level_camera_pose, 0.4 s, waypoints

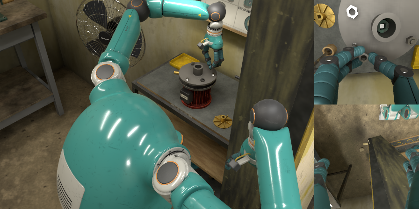R 218 724 508, 0 100 0, -53 0 85, 126, tips 0 -75 146, 12 74 147, -12 74 147. L 205 822 1180, 0 100 0, -58 0 81, 6, tips 0 10 146, 12 -11 148, -12 -14 146. Base. Camera 1024, -2 66 75, 100 3 0
R554681377500600500447500585126t500500500i500500500m500500500 L551705545500600500442500581006t500500500i500500500m500500500 B500500500

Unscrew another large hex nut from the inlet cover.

L548711554499600500431500572000t500489495i500510496m500507498
